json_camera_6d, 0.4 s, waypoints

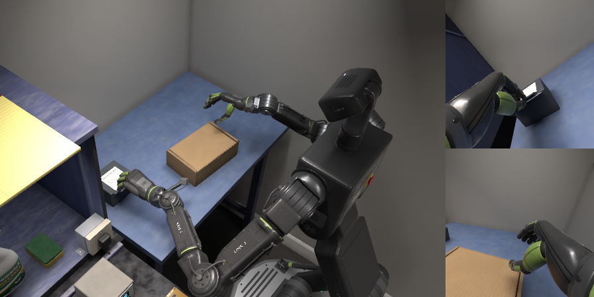R -41 -136 1718, -72 55 41, -57 -82 10, 54, tips 15 12 124, 21 81 126, 4 81 125, -13 82 121, -27 84 109. L -324 122 1527, -60 23 77, 54 82 18, 0, tips 15 -40 124, 21 -53 126, 4 -55 124, -13 -51 121, -28 -51 110. Base. Camera 1294, 9 -70 -71
{"right": {"position": [-0.041, -0.136, 1.718], "rotation": [-0.391, 0.165, -0.906, -0.569, -0.817, 0.097], "gripper": 0.054, "thumb": [0.015, 0.012, 0.124], "index": [0.021, 0.081, 0.126], "middle": [0.004, 0.081, 0.125], "ring": [-0.013, 0.082, 0.121], "little": [-0.027, 0.084, 0.109]}, "left": {"position": [-0.324, 0.122, 1.527], "rotation": [0.585, -0.527, 0.616, 0.544, 0.819, 0.183], "gripper": 0.000, "thumb": [0.015, -0.040, 0.124], "index": [0.021, -0.053, 0.126], "middle": [0.004, -0.055, 0.124], "ring": [-0.013, -0.051, 0.121], "little": [-0.028, -0.051, 0.110]}, "base": [0.000, 0.000, 0.000]}

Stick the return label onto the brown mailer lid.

{"right": {"position": [-0.040, -0.135, 1.718], "rotation": [-0.391, 0.165, -0.906, -0.569, -0.817, 0.096], "gripper": 0.055, "thumb": [0.015, 0.012, 0.124], "index": [0.021, 0.080, 0.126], "middle": [0.004, 0.081, 0.125], "ring": [-0.013, 0.082, 0.121], "little": [-0.027, 0.084, 0.109]}, "left": {"position": [-0.325, 0.086, 1.497], "rotation": [0.585, -0.527, 0.616, 0.546, 0.818, 0.181], "gripper": 0.000, "thumb": [0.016, -0.049, 0.121], "index": [0.020, -0.042, 0.122], "middle": [0.004, -0.052, 0.124], "ring": [-0.012, -0.051, 0.121], "little": [-0.028, -0.051, 0.110]}, "base": [0.000, 0.000, 0.000]}
